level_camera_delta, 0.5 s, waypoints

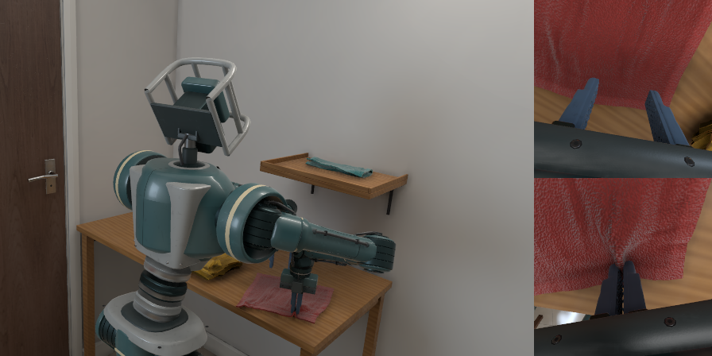R 152 731 1253, -2 100 -1, 98 1 -22, 4. L 106 673 1437, -1 100 0, -97 -1 24, 55. Base. Camera 754, 2 24 97, 100 -8 0

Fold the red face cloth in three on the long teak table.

R500500500500500500496 L569518516500500500500 B500500500
